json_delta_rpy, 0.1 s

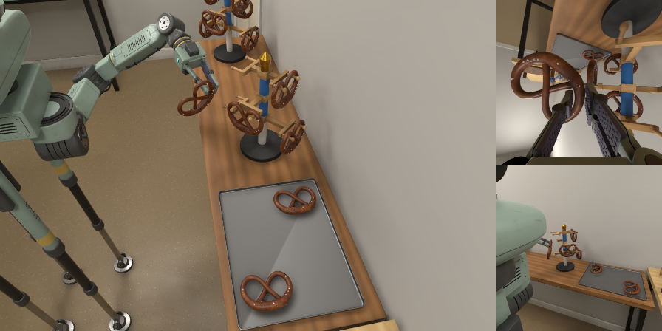R 646 121 254, 37 -84 -40, 90 43 -7, 20. Base. Camera 599 -762 871, 12 66 -74, 98 -19 0

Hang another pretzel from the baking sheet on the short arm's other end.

{"arm": {"position": {"x": 16.5, "y": 18.0, "z": 3.4}, "rotation": {"roll": -4.9, "pitch": 4.1, "yaw": 3.2}, "grip": 0.13}}
